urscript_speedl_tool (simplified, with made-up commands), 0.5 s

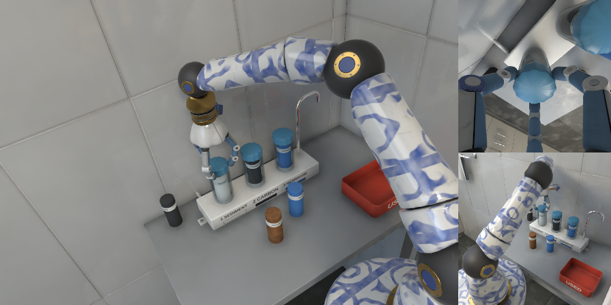R -124 585 671, 1 100 1, 70 0 -71, 54, tips 0 -35 147, 30 18 146, -30 18 147. Base. Camera 756, -10 63 77, 99 15 0

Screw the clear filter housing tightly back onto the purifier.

speedl(in_tool([0.000, 0.000, -0.001, 0.00, 0.01, 1.22]), a=5)
rq_move(193)
set_thumb([0.000, 0.075, -0.035])
set_index([-0.089, -0.050, -0.055])
set_middle([0.078, -0.047, -0.053])
set_base([0.000, 0.000, 0.000])
